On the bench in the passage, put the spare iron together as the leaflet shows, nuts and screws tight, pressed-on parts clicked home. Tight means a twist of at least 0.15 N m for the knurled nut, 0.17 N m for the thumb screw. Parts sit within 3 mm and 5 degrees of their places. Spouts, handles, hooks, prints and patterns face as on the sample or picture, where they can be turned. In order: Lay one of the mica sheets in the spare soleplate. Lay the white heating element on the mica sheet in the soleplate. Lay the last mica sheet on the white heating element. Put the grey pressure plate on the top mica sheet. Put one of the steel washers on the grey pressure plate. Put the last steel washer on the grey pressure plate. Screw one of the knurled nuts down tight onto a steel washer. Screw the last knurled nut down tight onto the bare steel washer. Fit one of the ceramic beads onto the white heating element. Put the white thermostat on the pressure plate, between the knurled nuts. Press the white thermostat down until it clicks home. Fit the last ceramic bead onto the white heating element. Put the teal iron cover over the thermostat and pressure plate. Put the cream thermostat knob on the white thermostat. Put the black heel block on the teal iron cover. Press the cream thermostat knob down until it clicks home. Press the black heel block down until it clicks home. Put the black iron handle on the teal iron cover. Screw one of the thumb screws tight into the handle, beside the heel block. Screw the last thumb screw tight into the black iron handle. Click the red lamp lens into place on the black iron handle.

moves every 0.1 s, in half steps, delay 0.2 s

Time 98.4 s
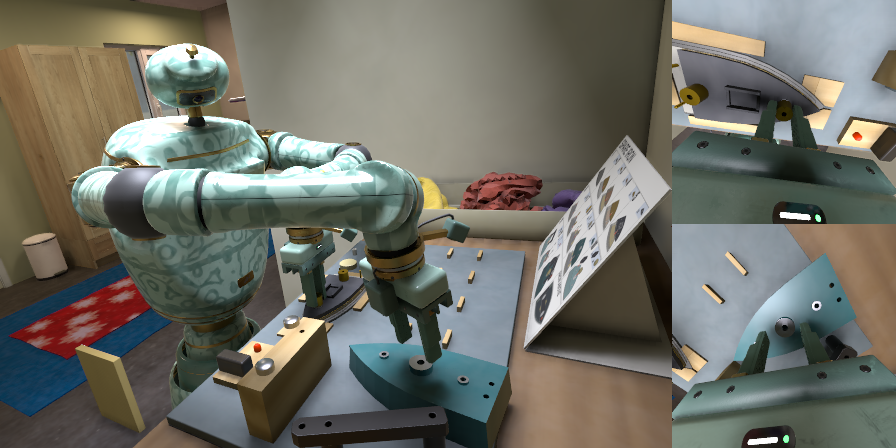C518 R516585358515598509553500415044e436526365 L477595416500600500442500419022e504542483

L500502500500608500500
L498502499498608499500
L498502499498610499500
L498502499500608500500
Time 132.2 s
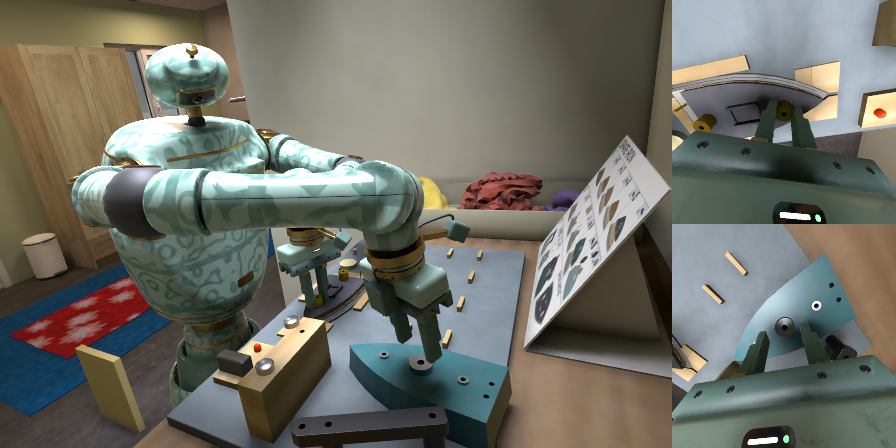C518 R516585358515598509553500415044e436526365 L477596416500600499416500446021e502550484

L500500500500602500500
L500500500500604500500e485536499
L500500500498598499500
L500500500498562499500
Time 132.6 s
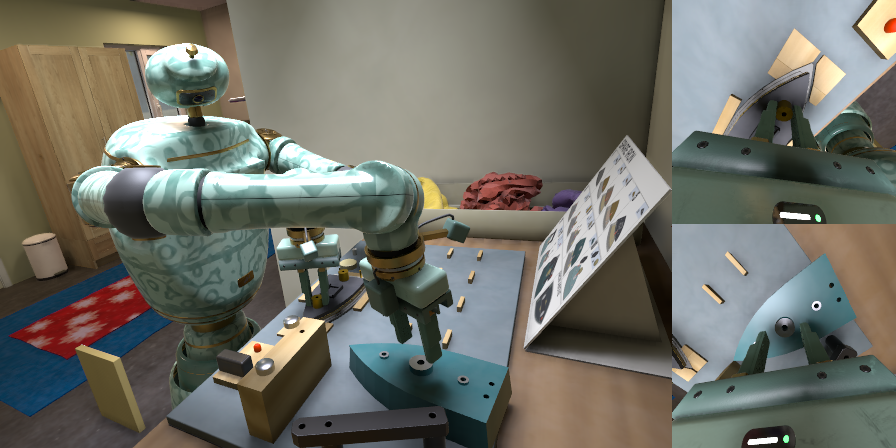C518 R516585358515598509553500415044e436526365 L478596416500600499402501521021e500556484

L499500502500524500500
L499500502501506498490
hold
hold
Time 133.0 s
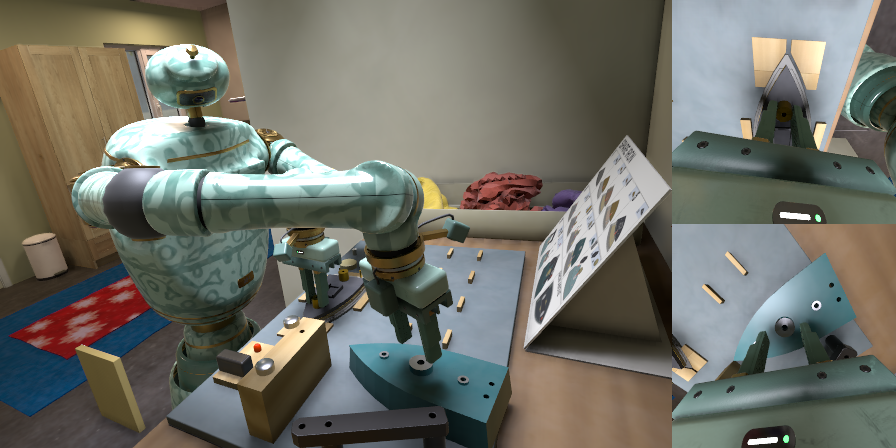C518 R516585358515598509553500415044e436526365 L478596416500600498421501561020e498561483

hold
hold
L500500500500502500512
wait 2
L499498502
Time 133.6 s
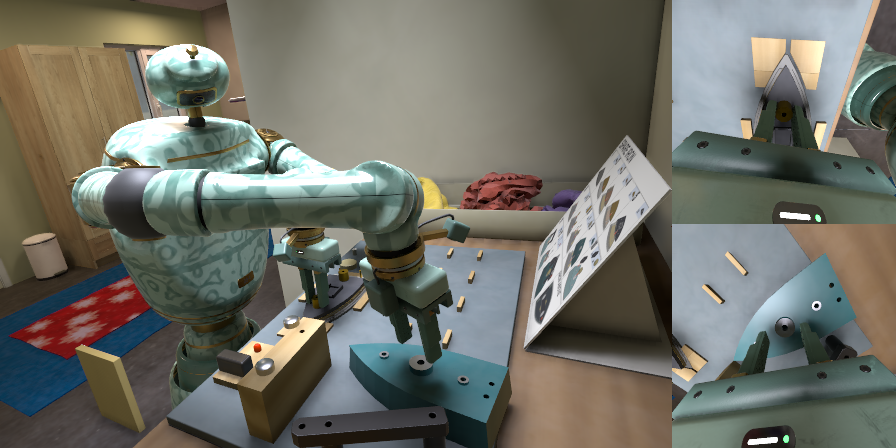C518 R516585358515598509553500415044e436526365 L478596416500600498422501562032e498561483

L499486504
L502466507
L509460527501498498500
L518468562500496500500
